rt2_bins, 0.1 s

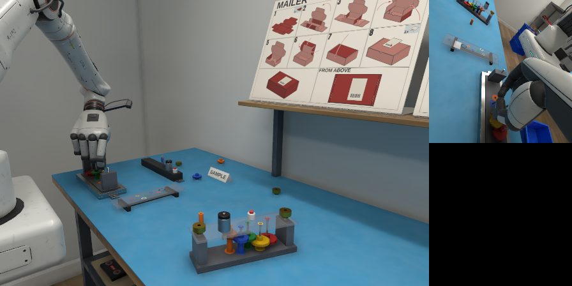R 400 361 55, -5 -6 -100, -42 -90 8, 0, tips 24 55 154, 26 77 157, 9 64 88, -14 61 78, -32 60 71. Base. Camera 93 -605 361, 61 76 -23, 78 -62 -1

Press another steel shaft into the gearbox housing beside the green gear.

0 128 128 137 128 128 128 255 128 126 128 127 130 128 128 128 128 128 128 128 127 128 128 128 128 128
